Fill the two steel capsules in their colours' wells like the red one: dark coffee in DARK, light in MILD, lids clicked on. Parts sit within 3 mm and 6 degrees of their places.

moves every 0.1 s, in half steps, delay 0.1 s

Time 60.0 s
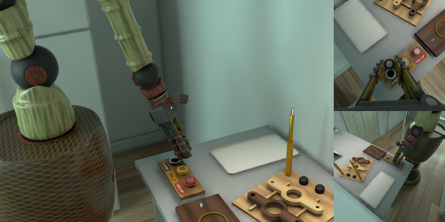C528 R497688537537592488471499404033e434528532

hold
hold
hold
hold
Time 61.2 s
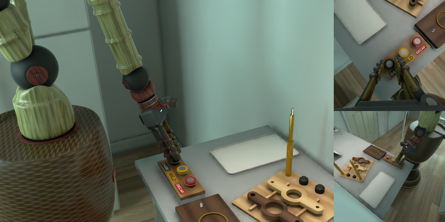C528 R489691539537592489472500404033e429529532

R497504497
R497502497
hold
hold
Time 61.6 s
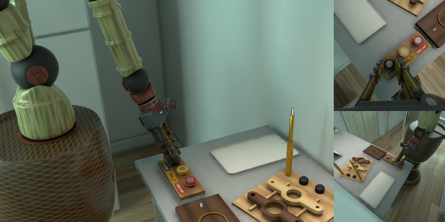C528 R489692539537592489472500404033e429531532

hold
R497502499
R497506499
R495510498
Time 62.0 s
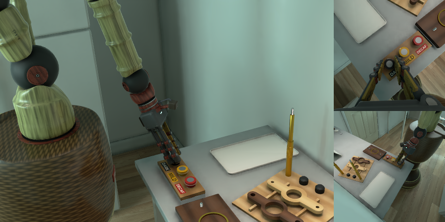C528 R489692539537592489472500404033e429531532

R495514498
R492516497
R492518497
hold
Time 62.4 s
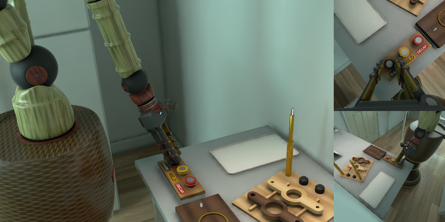C528 R489693539538592489472500404033e429532532

R490520496
hold
hold
hold
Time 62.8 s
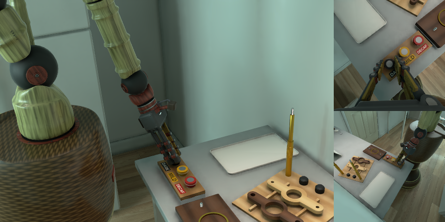C528 R489693539538592489472500404033e428533532

hold
R497502497501500502500
R497504497
R498502496499500503500
R497500499501500502514
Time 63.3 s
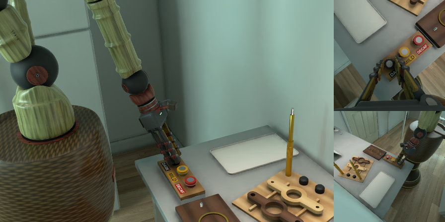C528 R489693539538592489472500404033e429532532

hold
R497498497500500500500
hold
hold
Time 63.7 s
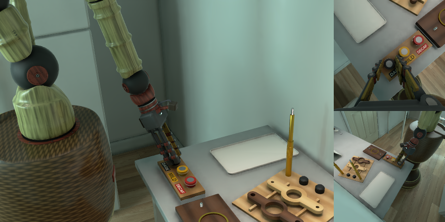C528 R489693539537592489472499404043e429532532

hold
R499498498
hold
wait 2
R497480499
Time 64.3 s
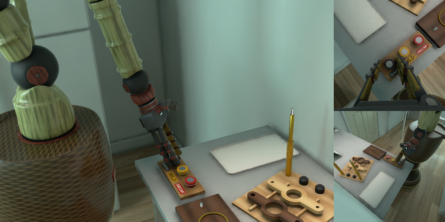C528 R489693539537592489472500404047e429532532

R497460499500500500540
R499440498500500500540
R499430498501500502540
R499430498501500502540
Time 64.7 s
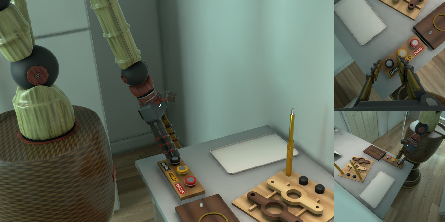C528 R489684539537592489472500404047e428525531

R499438498501500502540
R499450498501500502536
R499464498
R498482496
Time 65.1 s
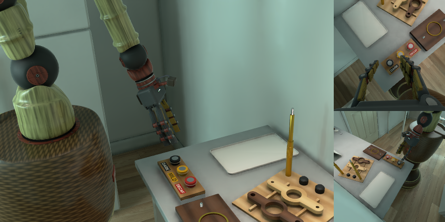C528 R489672539536593490472500404074e426513530

R498494496
hold
hold
hold
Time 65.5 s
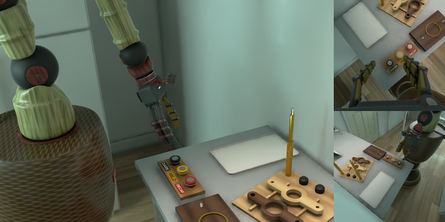C528 R489671539536593490472500404090e426511530

hold
hold
hold
hold
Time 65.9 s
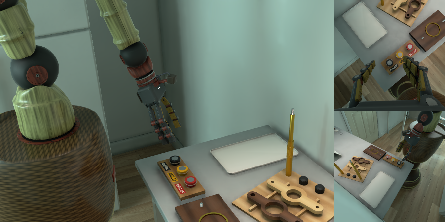C528 R489671539536593489472500404090e426511530

hold
hold
hold
hold
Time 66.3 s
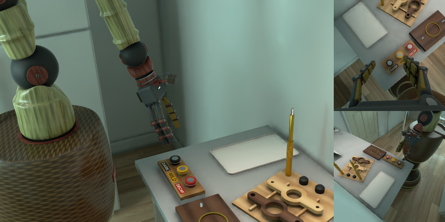C528 R489671539536593489472500404090e426511530

done
